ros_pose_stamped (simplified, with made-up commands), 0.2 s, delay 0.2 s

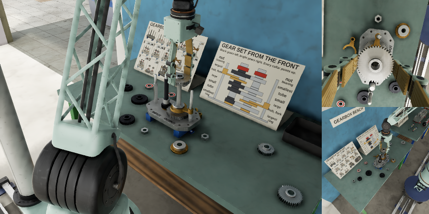R 660 275 254, 0 0 -100, -100 0 0, 86. Camera -160 -394 798, 61 57 -55, 69 -73 0
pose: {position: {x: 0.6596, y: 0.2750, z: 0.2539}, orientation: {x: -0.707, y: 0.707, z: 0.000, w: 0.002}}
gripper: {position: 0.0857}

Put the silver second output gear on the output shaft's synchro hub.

pose: {position: {x: 0.6596, y: 0.2751, z: 0.2136}, orientation: {x: -0.707, y: 0.707, z: 0.000, w: 0.002}}
gripper: {position: 0.0758}
